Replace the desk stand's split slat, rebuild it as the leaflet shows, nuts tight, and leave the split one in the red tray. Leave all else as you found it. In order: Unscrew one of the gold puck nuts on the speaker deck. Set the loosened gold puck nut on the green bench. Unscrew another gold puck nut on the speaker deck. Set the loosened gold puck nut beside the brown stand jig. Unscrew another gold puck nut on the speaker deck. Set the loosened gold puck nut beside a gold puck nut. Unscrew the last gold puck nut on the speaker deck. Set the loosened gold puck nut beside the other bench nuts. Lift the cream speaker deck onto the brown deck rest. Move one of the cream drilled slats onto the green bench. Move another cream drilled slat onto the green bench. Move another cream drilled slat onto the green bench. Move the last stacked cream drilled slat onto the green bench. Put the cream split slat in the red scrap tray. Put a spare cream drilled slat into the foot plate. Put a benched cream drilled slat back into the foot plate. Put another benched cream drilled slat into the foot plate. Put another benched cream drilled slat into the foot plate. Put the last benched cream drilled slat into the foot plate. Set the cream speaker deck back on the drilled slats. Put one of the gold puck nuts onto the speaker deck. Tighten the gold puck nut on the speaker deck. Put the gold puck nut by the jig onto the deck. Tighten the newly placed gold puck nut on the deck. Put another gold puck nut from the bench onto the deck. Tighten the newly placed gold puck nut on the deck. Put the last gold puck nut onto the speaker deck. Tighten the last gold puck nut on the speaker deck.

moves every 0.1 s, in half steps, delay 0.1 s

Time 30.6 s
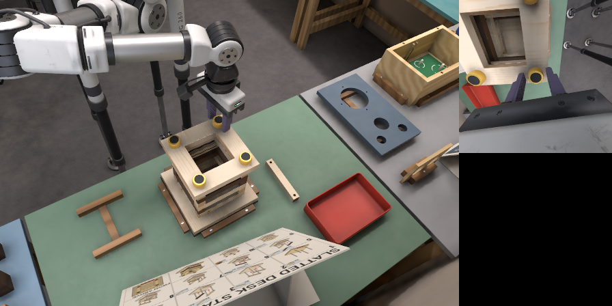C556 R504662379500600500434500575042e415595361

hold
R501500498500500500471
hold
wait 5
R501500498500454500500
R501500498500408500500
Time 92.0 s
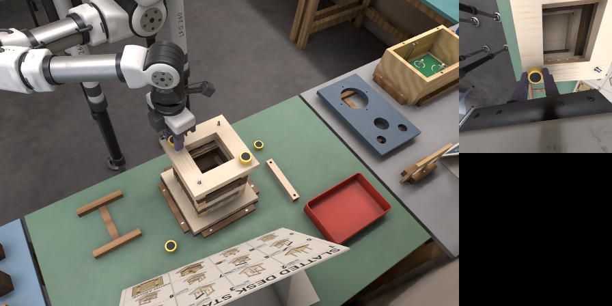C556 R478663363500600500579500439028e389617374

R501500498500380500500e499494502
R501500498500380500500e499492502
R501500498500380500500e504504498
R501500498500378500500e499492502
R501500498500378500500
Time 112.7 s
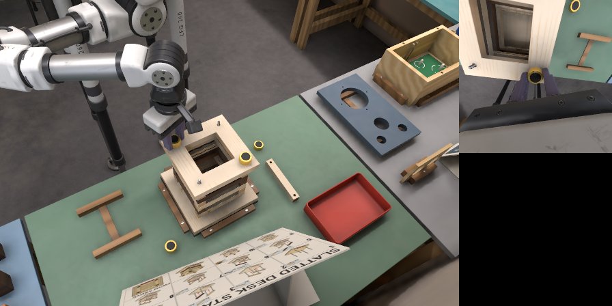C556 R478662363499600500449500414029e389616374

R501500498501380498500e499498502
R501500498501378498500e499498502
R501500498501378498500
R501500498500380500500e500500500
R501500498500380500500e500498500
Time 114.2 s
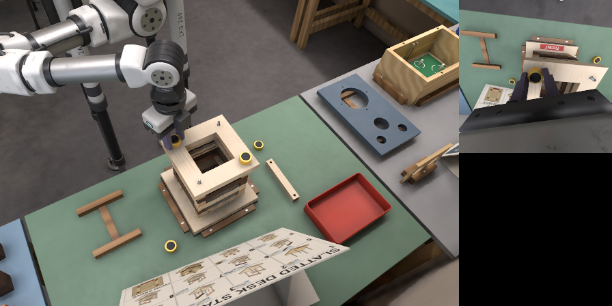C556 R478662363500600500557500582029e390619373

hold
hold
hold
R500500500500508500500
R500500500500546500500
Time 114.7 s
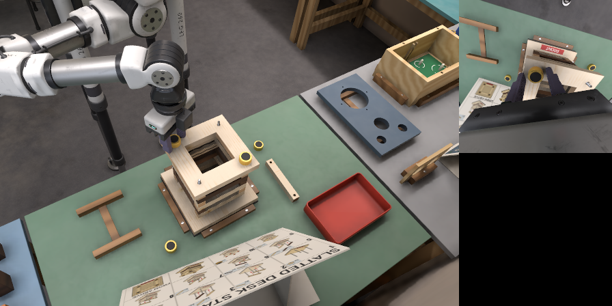C556 R478662363500600500552500585042e390621373

R500500500500590500500
R499500502500616500500
R499500502500620500500
R500500500500620500500
R500498500500620500500
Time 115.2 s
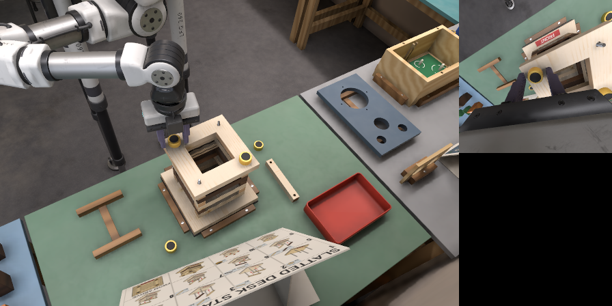C556 R478662363500600500599500511042e389612375

R500498500501620498500
R500500500501620498500
R500500500500620500500
R500500500500620500500
R500500500500622500500
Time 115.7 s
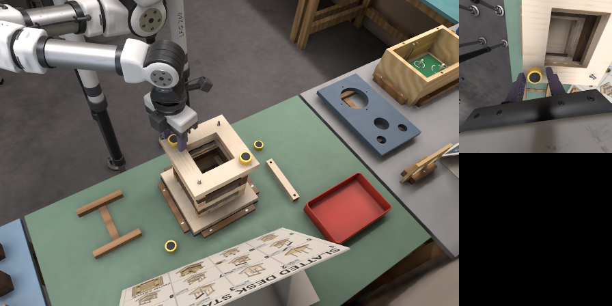C556 R478662363500600500568500427042e389604377

R500500500500622500500
R500500500500620500500e501482505
R500500500500620500500
R500500500500620500500e498506499
R500500500500620500500e499498502
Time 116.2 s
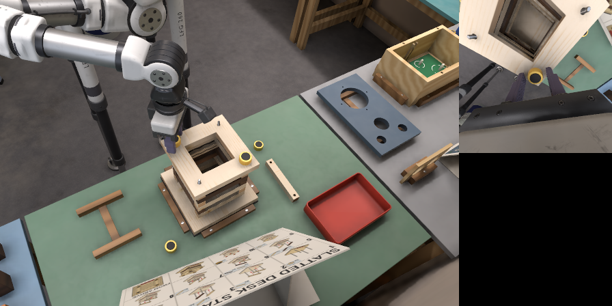C556 R478662363500600500471500404042e390596380

R500500500500620500500e498514496
R500500500500622500500e499496502
R500500500500622500500e500502500
R500500500500620500500e502496501
R500500500500620500500e498506499
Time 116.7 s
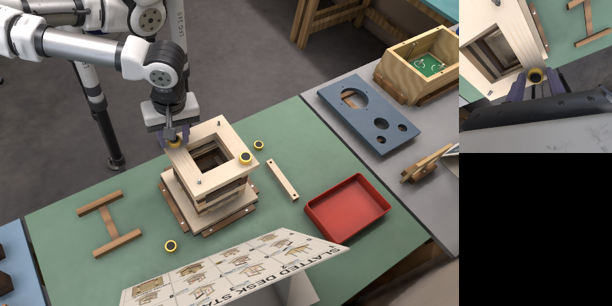C556 R478662363500600500403500477042e390596380

R500500500500620500500e501504498
R500500500500620500500e501494503
R500500500500620500500e503498499
R499500502502622501500
R500500500502614501500e506472509
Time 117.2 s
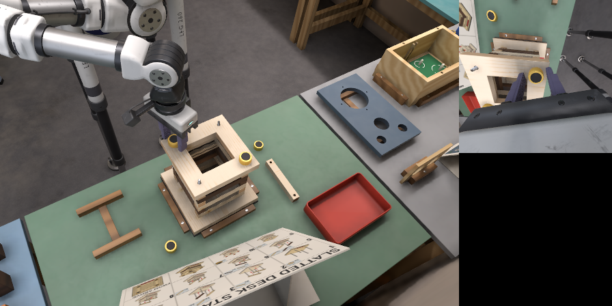C556 R478662363500600500430500571042e390596380

R500500500500574500500
R502500501500530500500
R500500500500506500500
R500500500500500500460
R500500500500500500460
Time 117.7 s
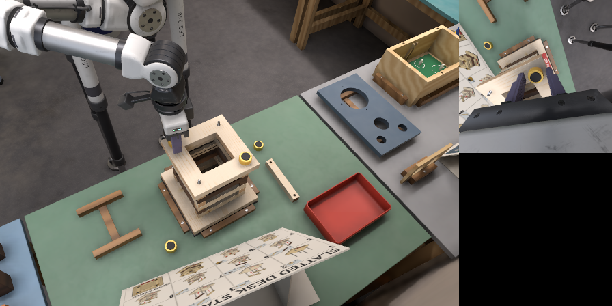C556 R478662363500600500467500594042e390591382

R500500500500500500460
hold
hold
R500500500500498500470
hold
hold
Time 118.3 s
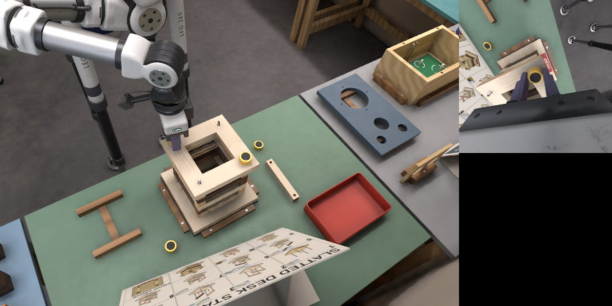C556 R478662363500600500467500594029e390592382

R501500498500454500500
R501500498500408500500
R501500498498382499500
R501500498498380499500e493556481
R501500498500378500500
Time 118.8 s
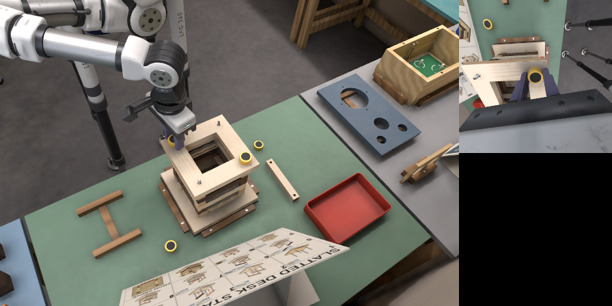C556 R478662363500600500426500567029e390597380

R501498498500378500500
R501498498498378499500
R501498498501380498500
R501498498501380498500
R501498498499380497500
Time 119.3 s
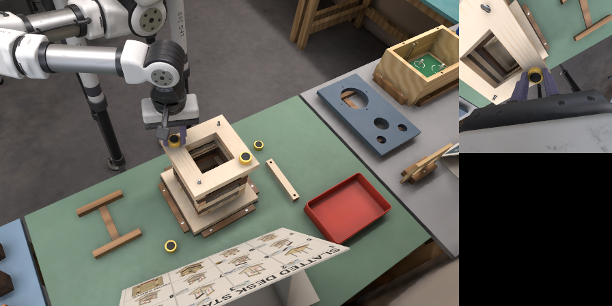C556 R478662363499600500404499470029e389609376

R501498498498378499500
R501498498498378499500e500520496
R501498498501378498500e501508498
R501498498500380500500
R501498498500380500500e499492502
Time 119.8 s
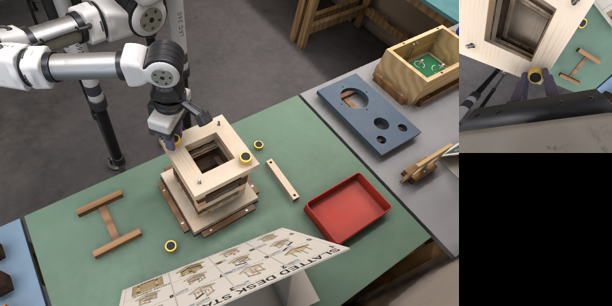C556 R478662363499600500488500401029e389616374

R501498498501380498500e501492503
R501498498501378498500
R501498498501378498500e503502499
R501498498500380500500e500496500
R501498498500380500500e501500498
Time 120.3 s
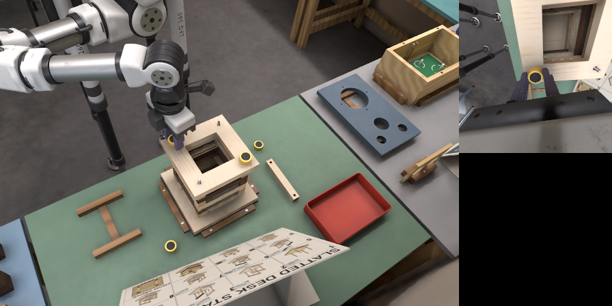C556 R478662363500600500579500439029e389616374

R500498500500380500500e502494501
R500498500500380500500
R500498500500380500500e501504498
R501498498500378500500e500496500
R500498500500378500500
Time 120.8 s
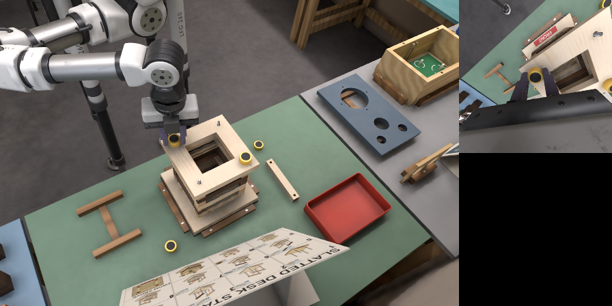C556 R478661363500600500593500537029e390616374

R500496500498388499500e502516497
R500498500500426500500
R500500500500468500500
hold
hold
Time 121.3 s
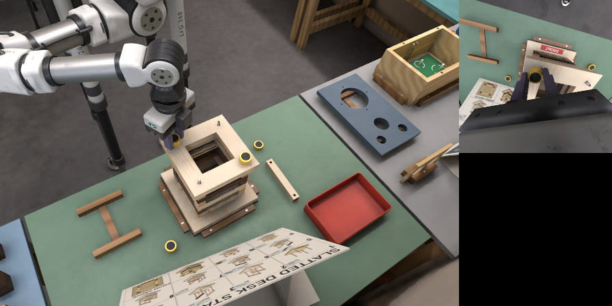C556 R478661363500600500552500585029e390619373

hold
R500482500500502500500
R503466502500506500500
R518456516500516500500
R536460536500532500500
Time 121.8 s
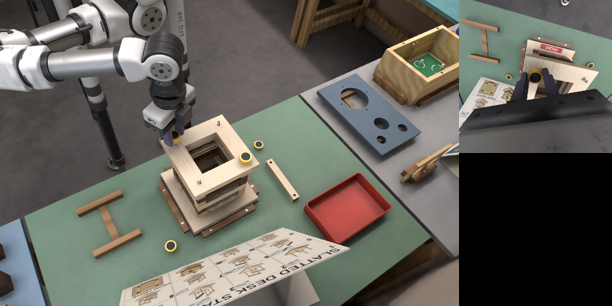C556 R479657364500600500554500584029e390617373

R559474557500552500500
R574492571502570501500e568424464
R582510578502574501500e584422462
R583520579500572500500e595426464
R583526579501564498500e604460456
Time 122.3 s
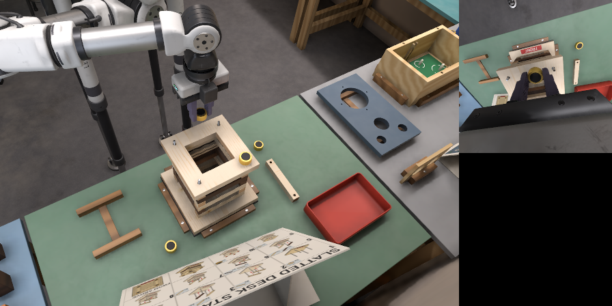C556 R495654379499600500588501547029e404601365

R581528578501560498500e616482451
R580536577501560498500e624506449
R579546574501562498500e631510458
R574560571501564498500e628504470
R566570564501568498500e624518477
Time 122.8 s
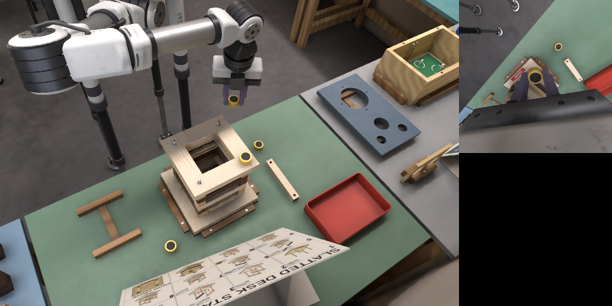C556 R515663398499600500600501496029e434596354

R556582555500570500500e614542478
R547594545501570498500e600548486
R536604533501568498500e583542494
R526608523498564499500e569546495
R517608515500560500500
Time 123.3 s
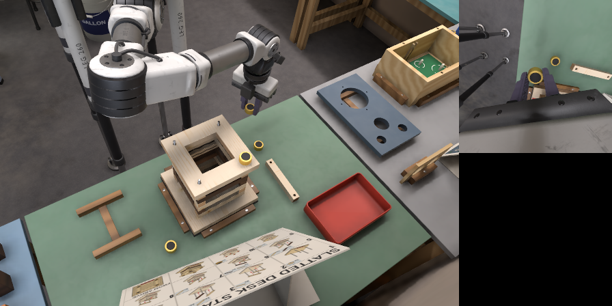C556 R527685410499600500581501441029e461603350

R509604508500554500500
R502586504501542498500
R499564502499528497500
R500544500498516499500
R500532500500506500513
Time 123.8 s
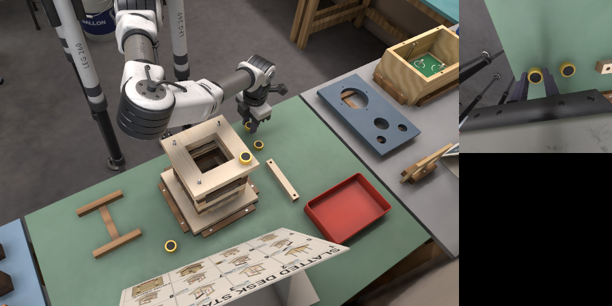C556 R529707411500600500554500416029e470616349

R500518500
hold
hold
hold
hold
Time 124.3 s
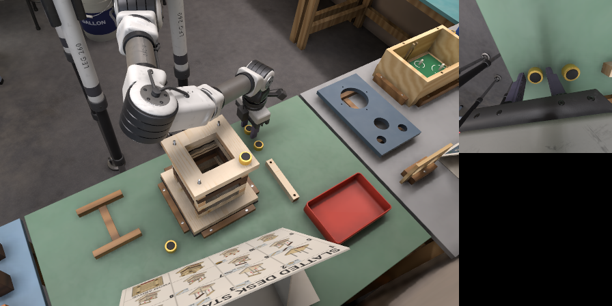C556 R529710411500600500553500415042e471619349

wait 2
R501484498
R501462498500506500500
R498430499500534500500
R498408499500566500500
R499394495499594502500
R498392487499610502500
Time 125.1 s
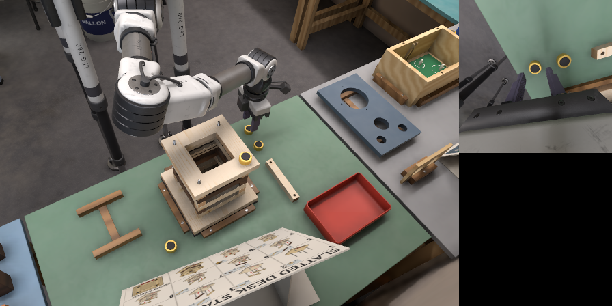C556 R529695411500600500526500403042e466610350

R497396477499616502500
R494404468500618500500
R494412456500618500500e442450511
R491420445502618501500e436478505
R492428429502616501500e433486506
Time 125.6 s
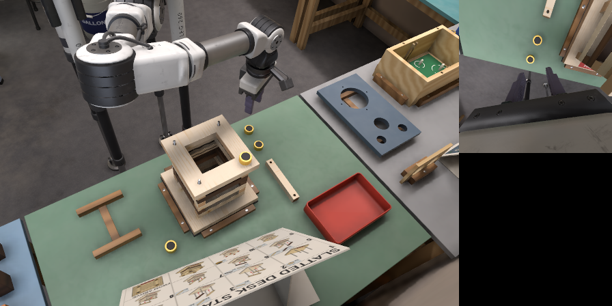C556 R527671403500600499433500426042e453597352

R488438416500616500500e431504502
R485450402499616502500e431500505
R484464392501616503500e434490512
R484472385500612500500e443496512
R484476385500610500500e451508508
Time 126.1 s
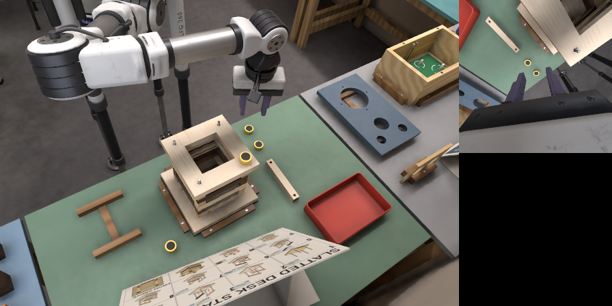C556 R524658383500600500400500506042e439596353

R481478388500604500500e462500509
R483482396499596502500e473482514
R488484420499576502500e483478513
R491488445499552502500e490484508
R496494472500526500500
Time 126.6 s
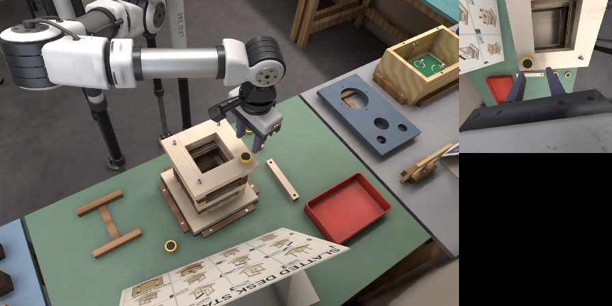C556 R520653356500600501443499582042e429594356

R499500490498510499500
R501500498
R500500500
hold
hold
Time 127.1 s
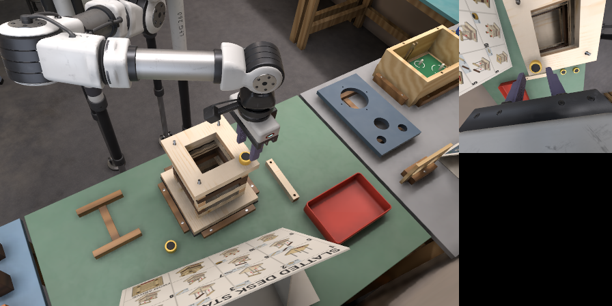C556 R520652354500600500449500586042e429593356

hold
R500512500500502500500
R500526500
R500536500500504500500
R500538500
R500534500
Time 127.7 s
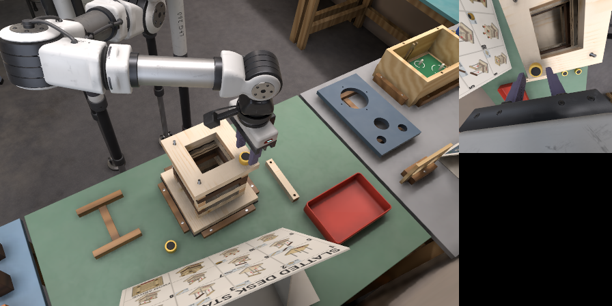C556 R520658354500600500451500587042e429595356

R500530500
R500518500
hold
hold
R500498500500500500460
R500500500500500500460
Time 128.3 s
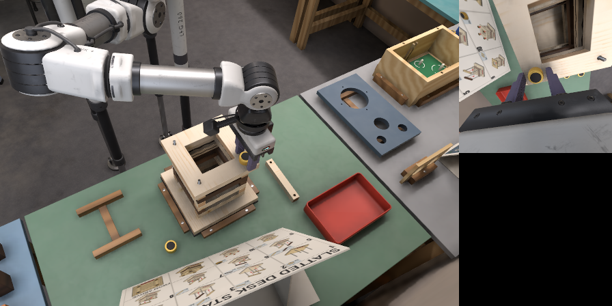C556 R520663354500600500451500587042e429597355

R500500500500500500460
R500500500500500500468
hold
hold
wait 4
R501500498500454500500
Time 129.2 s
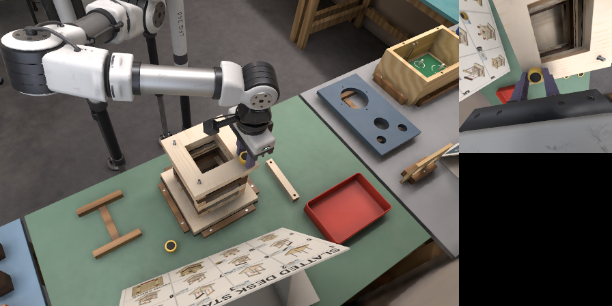C556 R520663354500600500451500587029e429597355

R501500498500408500500
R501500498500380500500e500538488
R501500498500378500500
R501500498500378500500
R501500498500378500500
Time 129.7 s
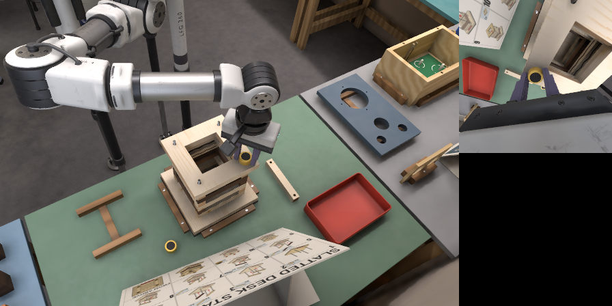C556 R520663354500600500403500525029e429603353

R501500498500378500500
R501500498500378500500
R501500498500378500500
R501500498500378500500e501532494
R501500498500378500500
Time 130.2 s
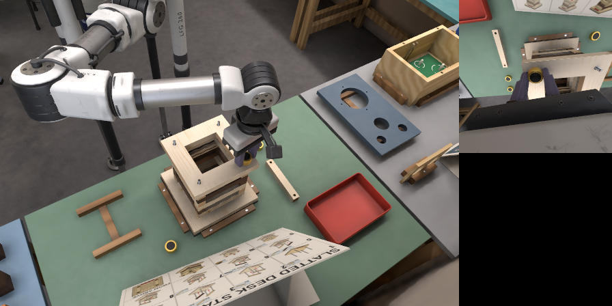C556 R520663354499600500437500422029e430611351

R501500498501380498500
R501500498501380498500
R501500498501378498500
R501500498501378498500
R501500498500378500500
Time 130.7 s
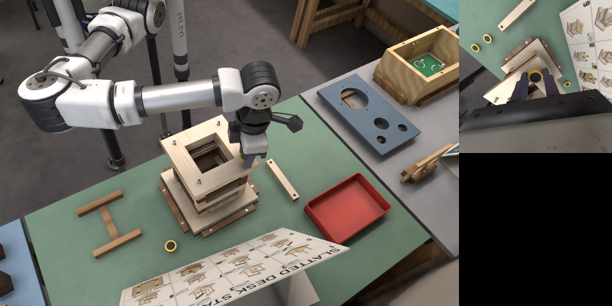C556 R520663354500600500525500403029e430616351

R501500498500378500500e497494501
R501500498500378500500
R501500498500378500500
R501500498500378500500
R501500498500378500500
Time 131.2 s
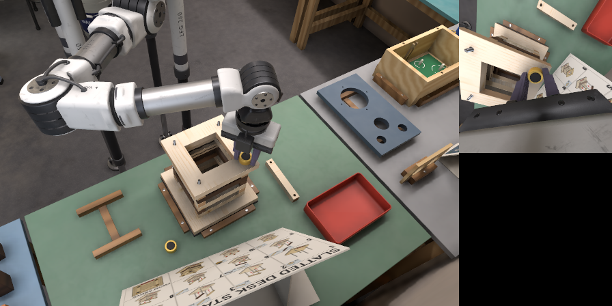C556 R520662354500600500596500473029e430617350

R501500498500378500500e496482502
R501500498500378500500
R501500498500378500500
R501500498500378500500
R501500498500386500513
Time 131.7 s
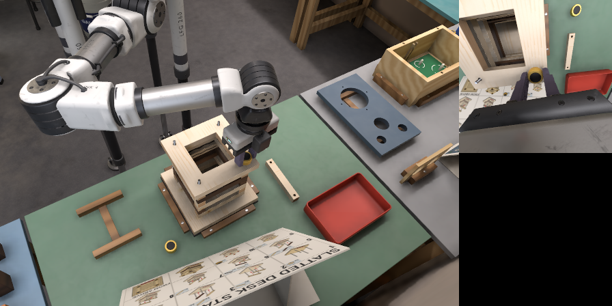C556 R520662354500600500572500569029e430617350

R501500498500424500500
hold
hold
hold
hold
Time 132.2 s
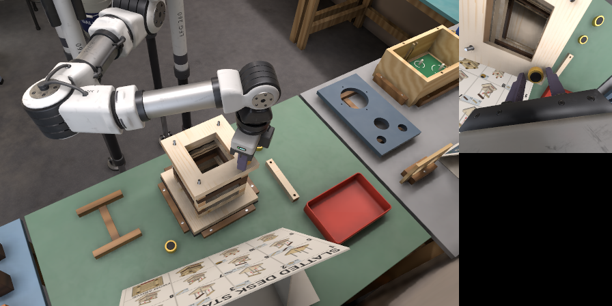C556 R520662353500600500536500593042e431619350

R500500500500508500500
R500500500500546500500
R500500500500588500500
R500500500500614500500
R499500502500620500500
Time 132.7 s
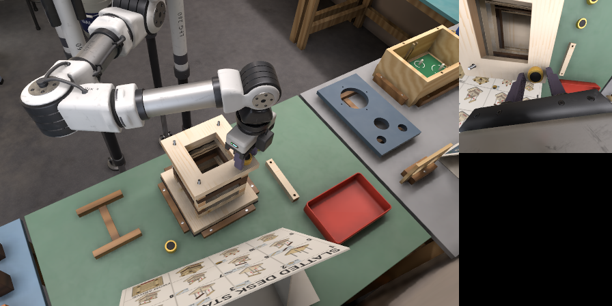C556 R520662353500600500576501565042e430617350

R499500502500620500500
R500500500500620500500
R500500500500620500500
R500500500501622498500
R500500500501622498500
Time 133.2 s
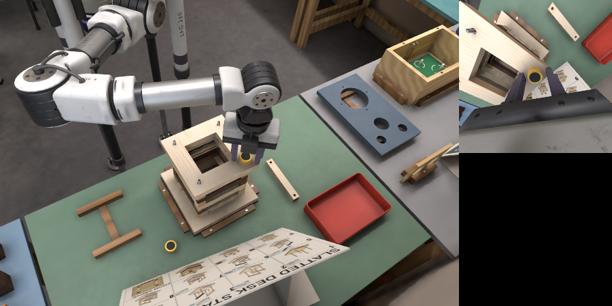C556 R520662354499600500597501477042e430612351

R500500500500620500500
R500500500500620500500
R500500500500620500500
R500500500500622500500
R500498500500620500500
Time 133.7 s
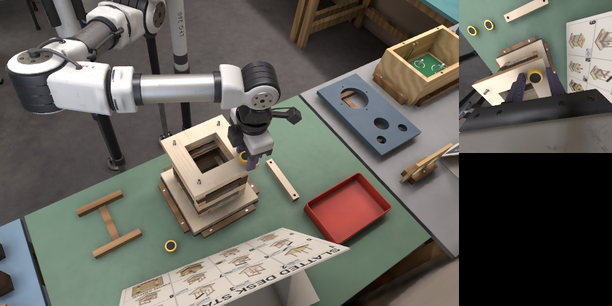C556 R520663354500600500530500405042e429605353

R500498500500620500500
R500500500500620500500
R500500500500622500500
R500500500500622500500e500488504
R500500500500620500500e500502500
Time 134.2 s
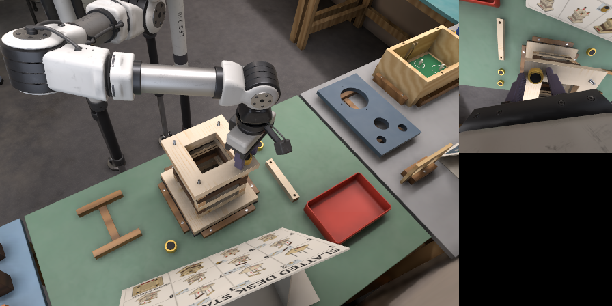C556 R520662353500600500432500426042e430597355

R500500500500620500500
R500500500500620500500e501502498
R500500500500620500500e499506497
R500502500500620500500e501502498
R500500500500620500500e500502500
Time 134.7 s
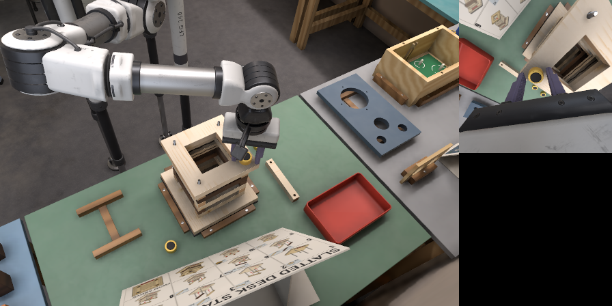C556 R520662353500600500402500520042e429597355

R501498503500620500500
R500500500502614501500e501486505
R498500499502576501500
R500500500500532500500
R500500500
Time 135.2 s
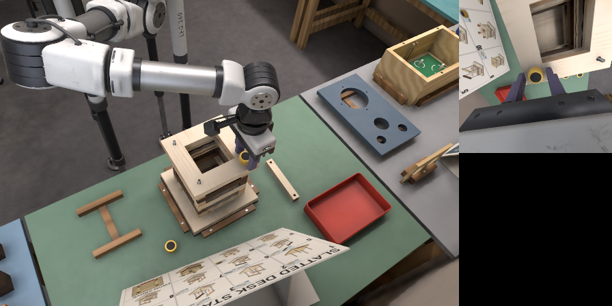C556 R520662354500600500451500587042e430594356

R500500500500500500460
R500500500500498500460
R500500500500500500460
hold
R500500500500500500466
hold
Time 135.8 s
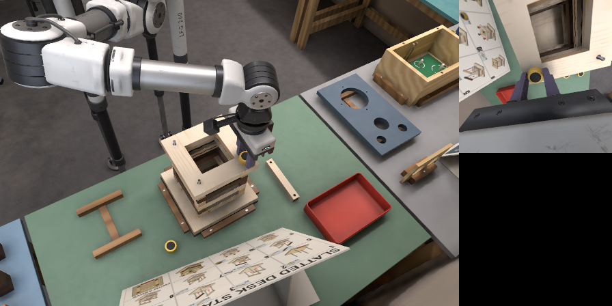C556 R520662354500600500451500587030e430594356

hold
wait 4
R500500500500454500500
R501500498500408500500
R501500498500380500500
R501500498500380500500
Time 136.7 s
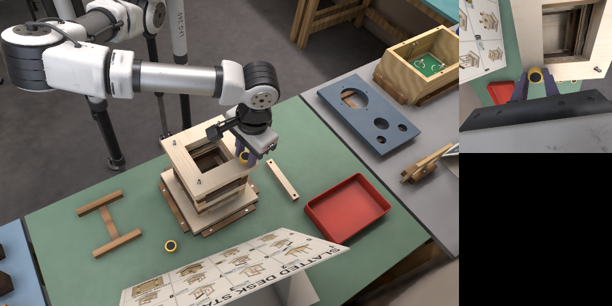C556 R520662354500600500421500562029e429598355

R501500498500380500500
R501500498500380500500
R501500498500380500500e497540489
R501500498500380500500
R501500498501378498500
